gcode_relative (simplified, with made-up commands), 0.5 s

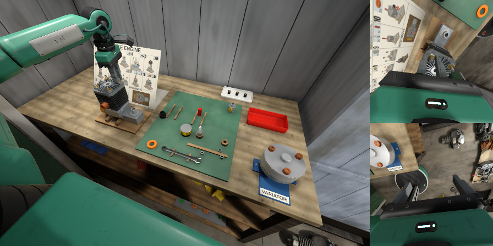R 397 -423 254, 0 0 -100, 0 -100 0, 110. L 558 513 215, 0 -1 -100, -95 -30 1, 22. Base. Head 22 46. Camera 128 30 547, 64 26 -73, 37 -93 0

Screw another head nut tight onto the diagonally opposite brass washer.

T2 G91 G1 X0.1 Y0.2 Z8.6 A-0.2 B0.0 C0.6 S22.0
